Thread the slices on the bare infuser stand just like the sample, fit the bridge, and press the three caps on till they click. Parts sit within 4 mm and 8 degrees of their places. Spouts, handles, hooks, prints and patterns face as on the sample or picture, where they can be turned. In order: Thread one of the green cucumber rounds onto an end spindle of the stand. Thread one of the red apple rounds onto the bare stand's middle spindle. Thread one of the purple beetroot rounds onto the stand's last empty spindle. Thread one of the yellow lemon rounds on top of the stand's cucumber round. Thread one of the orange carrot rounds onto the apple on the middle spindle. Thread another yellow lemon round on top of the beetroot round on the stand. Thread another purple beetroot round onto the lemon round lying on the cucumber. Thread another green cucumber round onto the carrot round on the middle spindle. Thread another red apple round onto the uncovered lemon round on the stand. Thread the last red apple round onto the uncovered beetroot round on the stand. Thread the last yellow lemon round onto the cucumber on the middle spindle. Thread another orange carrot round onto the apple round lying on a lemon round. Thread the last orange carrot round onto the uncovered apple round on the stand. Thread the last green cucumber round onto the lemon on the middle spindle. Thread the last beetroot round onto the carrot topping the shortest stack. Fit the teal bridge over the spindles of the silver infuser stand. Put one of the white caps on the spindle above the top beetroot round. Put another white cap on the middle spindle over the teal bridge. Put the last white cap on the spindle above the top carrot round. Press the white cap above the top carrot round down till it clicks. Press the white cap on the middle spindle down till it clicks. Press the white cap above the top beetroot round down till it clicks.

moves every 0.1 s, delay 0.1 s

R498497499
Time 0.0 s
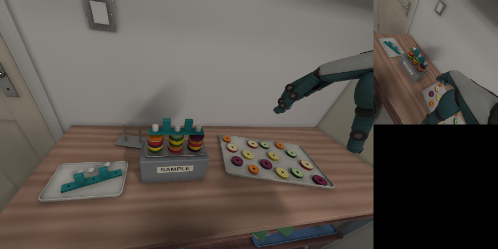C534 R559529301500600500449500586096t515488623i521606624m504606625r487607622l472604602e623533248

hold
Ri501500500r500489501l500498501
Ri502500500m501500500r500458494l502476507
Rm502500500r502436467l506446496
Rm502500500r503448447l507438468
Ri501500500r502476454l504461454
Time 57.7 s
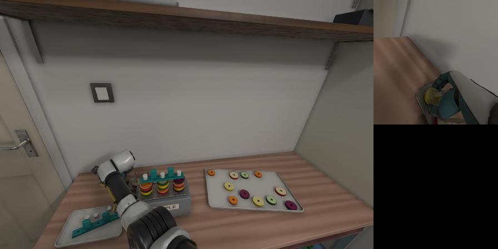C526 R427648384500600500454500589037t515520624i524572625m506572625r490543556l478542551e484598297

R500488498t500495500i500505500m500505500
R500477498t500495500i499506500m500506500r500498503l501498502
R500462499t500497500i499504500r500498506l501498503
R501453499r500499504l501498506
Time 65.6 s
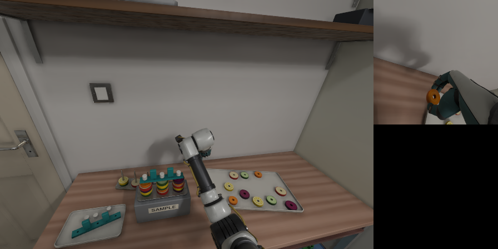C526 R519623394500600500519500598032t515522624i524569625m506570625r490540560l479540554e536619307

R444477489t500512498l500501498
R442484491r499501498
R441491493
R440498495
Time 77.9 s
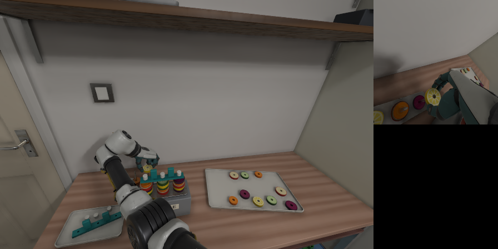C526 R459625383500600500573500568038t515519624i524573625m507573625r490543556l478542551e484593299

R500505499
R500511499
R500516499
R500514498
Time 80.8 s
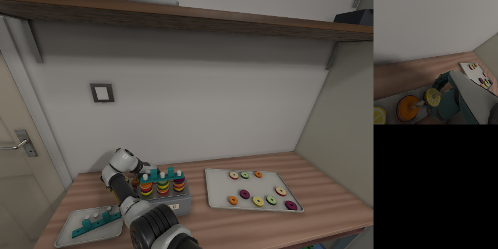C526 R459647383500600500573500568044t514517624i524575625m506576625r490543556l478542551e485598298

R500456499i500504500m501503500r500498507l501498506
R500447499t501500500
R503445499r500500504l500500503
R515446502500501500500r500500502l500500502
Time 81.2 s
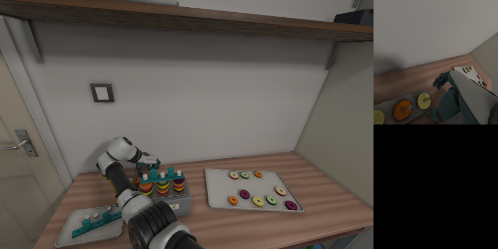C526 R459630383500600500573500568055t515512624i524582626m506581625r490541563l479539557e484596299

R529452505r500500502l500500502
R543459509
R550468510r500500502
R554476511500498500500
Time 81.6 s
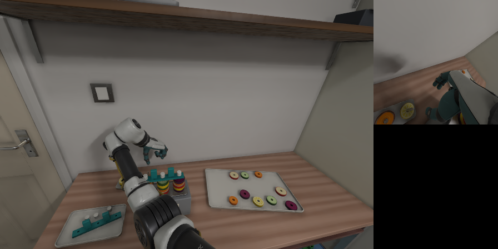C526 R471613386499600500574500567054t515512624i524582626m506581625r490541565l478539559e487594302

R556481511500497500500
R558488511500497499500
R559493511500497499500
R559500509
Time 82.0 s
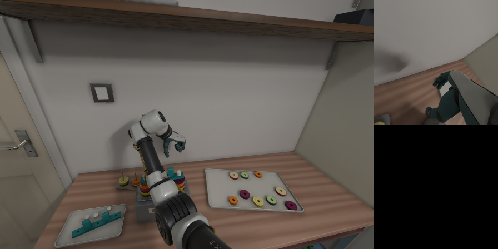C526 R489607390499600500572500570054t515512624i524582626m506581625r490541566l478540559e497599308

R559505507500498500500
R559510504
R558514502500500500500
R557518499500502500500
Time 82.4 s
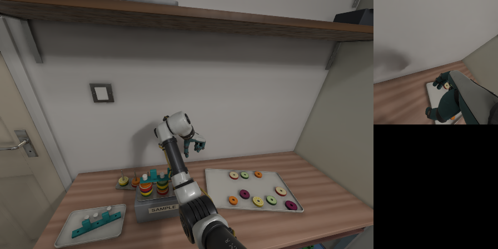C526 R512609393500600500570501572054t515512624i524582626m506581625r490541566l478540559e513606312

R555521496500503500500
R554524492500505499500
R554525489500506499500
R552526486500507500500
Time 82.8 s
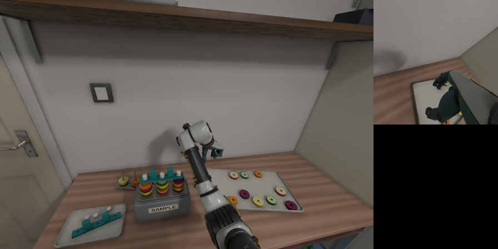C526 R536619392500600500573500568054t515512624i524582626m506581625r490541566l478540559e532614311

R551527483500508500500
R549527480500509500500
R548526477500509500500
R548526474500510500500
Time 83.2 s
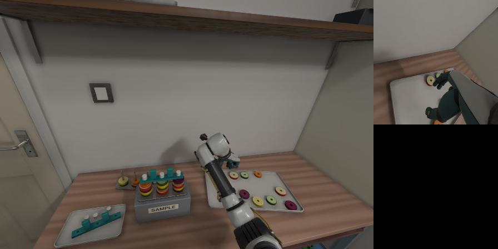C526 R552628387500600500579501562054t515512624i524582626m506581625r490541566l478540559e554619304

R546526472500510499500
R541524472500509499500
R535522473500507500500
R523518479500505500500
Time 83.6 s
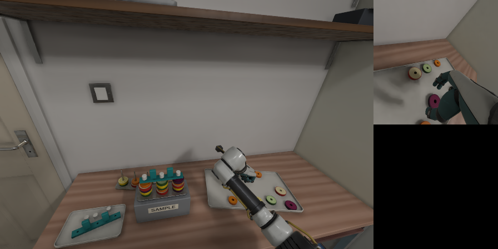C526 R571640376500600500586500550054t515512624i524582626m506581625r490541566l478540559e579617294

R513514486500504500500
R505507493
hold
R500499499
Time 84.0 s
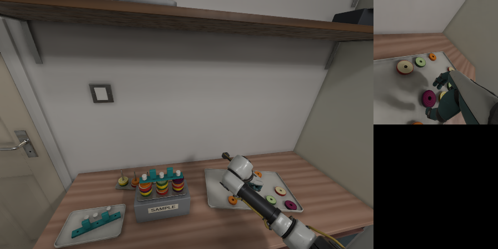C526 R576645371500600500589500547054t515512624i524582626m506581625r490541566l478540559e590611288

R499499499
hold
R499501499
R498506499
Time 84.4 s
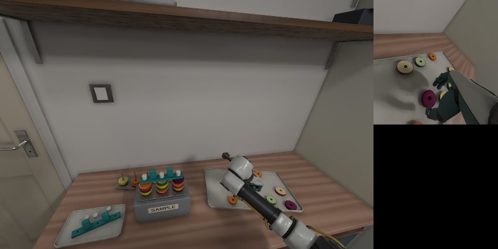C526 R576645371500600500588500547054t515512624i524582626m506581625r490541566l478540559e591611288

R497510499
R497512499
R498510499
hold
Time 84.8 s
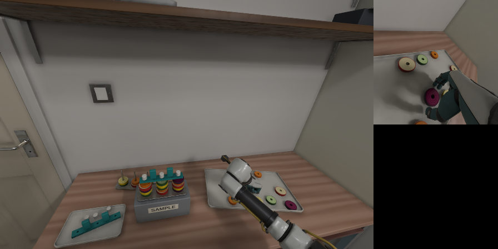C526 R576649371500600500588500547054t515512624i524582626m506581625r490541566l478540559e588614287

hold
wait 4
R499498500
hold
hold
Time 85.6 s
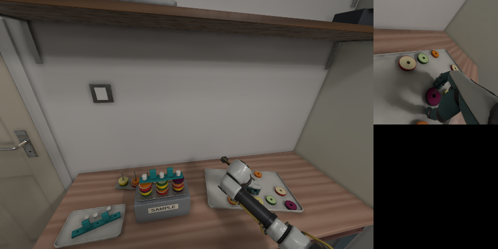C526 R576650371500600500588500547054t515512624i524582626m506581625r490541566l478540559e587615286

hold
R500499499t500505500i500495500m500495500
R500500499
Rt500505500i500495500m500495500
R499499499t500504500i500495500m500495500
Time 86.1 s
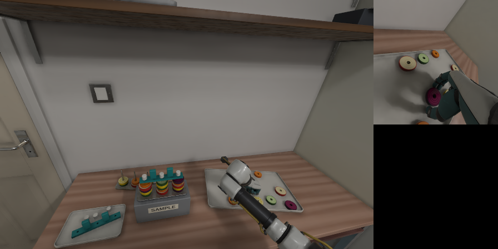C526 R576651371500600500588500547048t515515624i524578626m506578625r490541566l478540559e587616286

Rt500504500i500495500m500495500
R499498499t500499500i500494500m500499500
R499491499t499500500i500499500m500499500
R498482500t500505499i500498499m500498499r500500499
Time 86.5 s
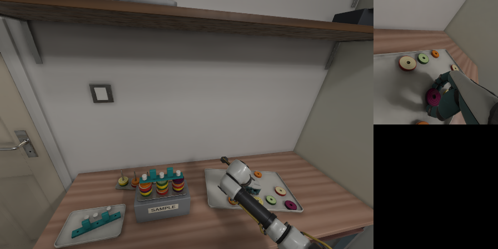C526 R576651371500600500588500547043t515517625i524574626m506575626r490541566l478540559e587616286

R492469503500497500500t501512498i499497499m500495498r500500497l500500498
R483462507500493500500t501514498i499495499m500494498l501500497
R468462512500487500500t501512498r500500497
R455468515500483500500i499494499r500500497l501501498
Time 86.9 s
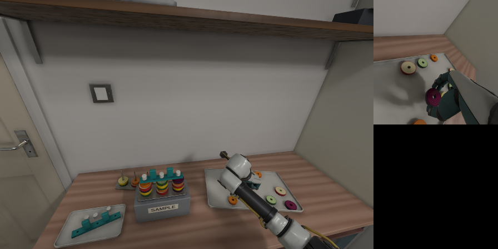C526 R573642373500600500587500550041t515518624i524574625m506574625r490541564l478540558e587613290

R446474517500481500500r500500497l501500498
R443476516500481500500r500500497l500500498
R442478515500482500500
R443478513500482500500r500500497l500500498
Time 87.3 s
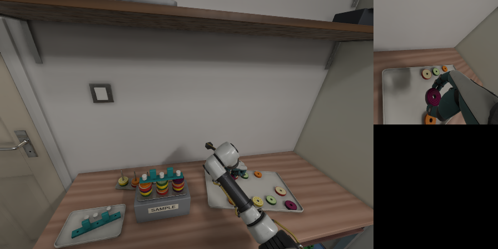C526 R555631379500600500573500568040t515518624i523574625m506574625r490541561l479540555e566621297

R442479511500483500500
R442479510500484500500
R442481509501484500500r500501498l500501498
R441481508501485500500
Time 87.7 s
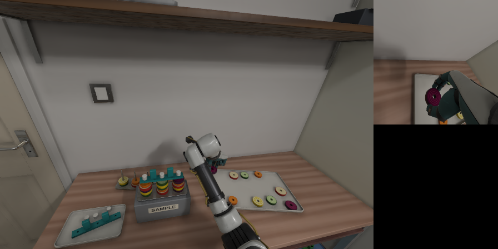C526 R533624383500600499556501583040t515518624i523574625m506574625r490540558l479540553e542622303

R440482506501485501500
R440483505500486501500i500494499r499501499l500501499
R441486504500485500500
R439488503500485500500
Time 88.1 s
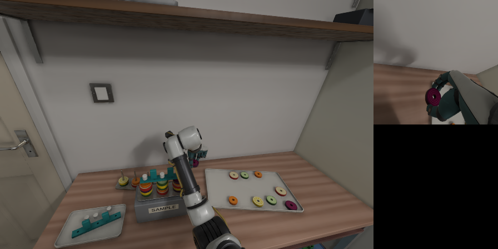C526 R514618386500600500541500591040t515518624i523574625m506574625r491541557l478541551e521618304

R439490502501486500500
R439492501501486501500
R439495500500486501500
R439497499500485501500
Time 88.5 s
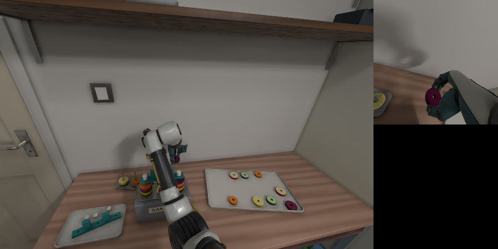C526 R491614388500600500523500597040t515518624i524573625m507574625r490542556l478542551e505612303

R439500498500485500500
R439503497501484500500
R439506496501484500500
R439508495501483501500
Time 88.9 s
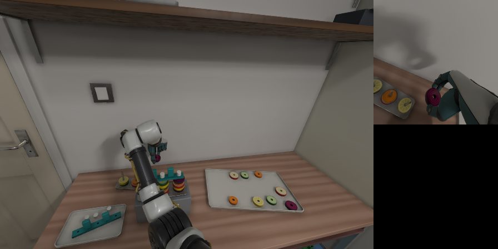C526 R465615388501600499501501600040t515518624i524573625m507574625r490542556l478542551e493605301

R440510494500483501500
R442512492500483501500
R446514491500483501500
R454514490501485501500
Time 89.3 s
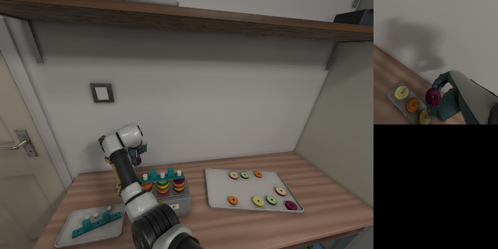C526 R442619386500600499478501598040t515518624i524573625m507574625r490542556l478542551e485598298

R466512491501488501500
R478510493500492501500
R489505496
R496501498500499500500
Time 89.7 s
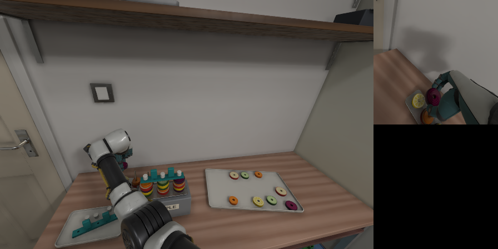C526 R429624384500600500464500593040t515518624i524573625m507574625r490542556l478542551e482593297

hold
hold
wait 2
R501499498
hold
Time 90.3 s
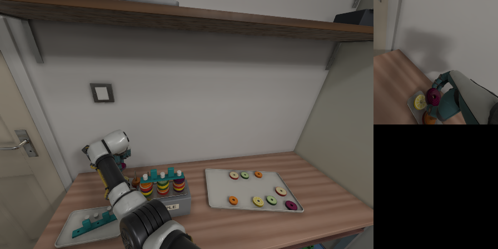C526 R427625384500600500462500592040t515518624i524573625m507574625r490542556l478542551e481592297

R501499498
hold
hold
R500504498
R500511499
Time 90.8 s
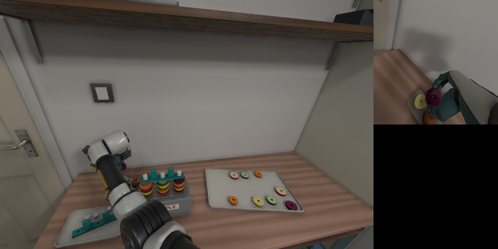C526 R427625383500600499462501592040t515518624i524573625m507574625r490542556l478542551e481593297

R500516498
R500514499
R500508498
R500503499
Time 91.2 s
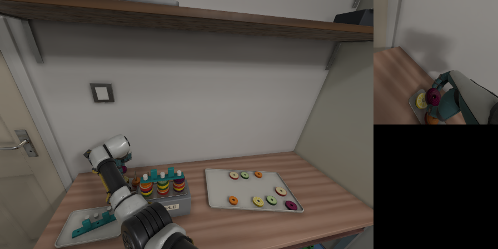C526 R427630383500600499462501592040t515518624i524573625m507574625r490542556l478542551e482595296

hold
hold
hold
R499501498t502517497i499491498m499492498r500501500
R499505498t502518496m499491498
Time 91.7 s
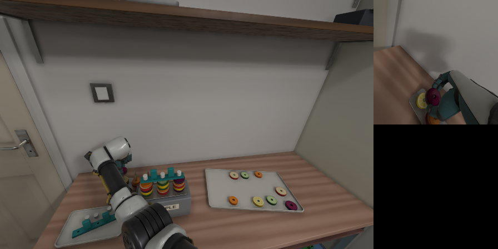C526 R427632383500600499462500592040t515518624i524573625m507574625r490542556l478542551e482595296

R499511498t502519496i498490498
R499515498m500491498
R500520499
R500525498
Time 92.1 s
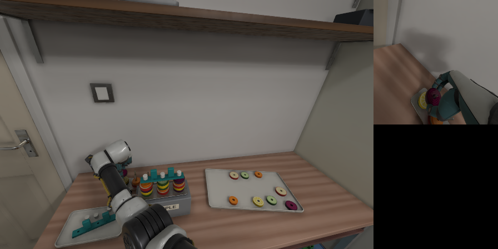C526 R427636384500600500462500592039t516519624i523573625m506574625r490543556l478542551e482596296

R500527498t500519497
R500522498
R500513498
hold
